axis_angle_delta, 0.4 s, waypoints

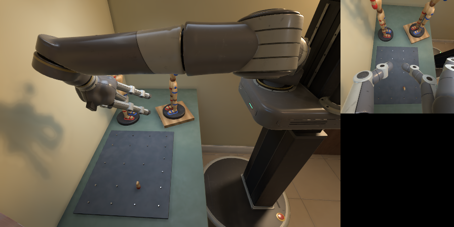R 658 96 330, -6 -55 -84, -100 8 2, 22, tips 0 -24 176, 30 123 159, 0 21 178, -30 124 157. Base. Camera 432 596 692, 4 -77 -63, -100 -2 -4

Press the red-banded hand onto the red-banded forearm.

position: -2.9 7.2 -12.4; rotation: 0.20 -0.51 0.84 0.9; gripper: 2.2; thumb: 0.0 0.0 0.0; index: 0.0 0.2 -0.2; middle: 0.0 0.0 0.0; ring: 0.0 0.0 0.0
base: 0.0 0.0 0.0
